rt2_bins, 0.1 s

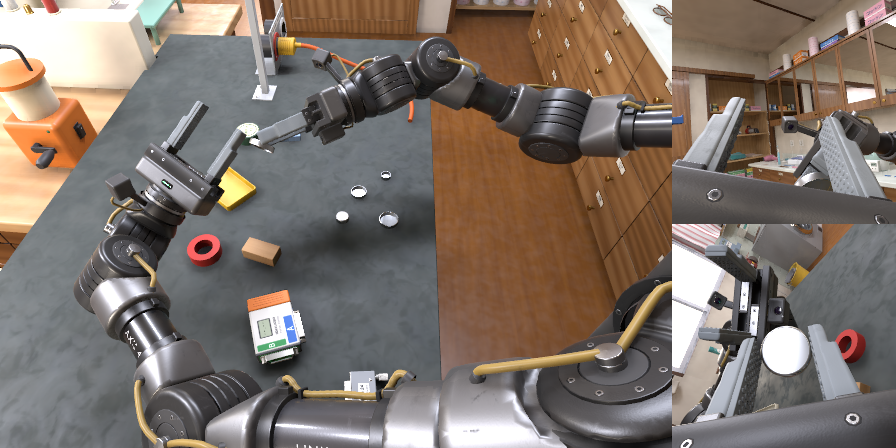R 621 234 185, 21 96 -17, 64 -27 -72, 39. L 627 300 237, 14 -82 55, -89 -34 -29, 60. Camera 115 437 616, 54 -34 -77, -57 -82 -3

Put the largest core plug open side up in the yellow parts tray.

0 132 124 134 141 135 125 188 128 125 128 126 124 128 116
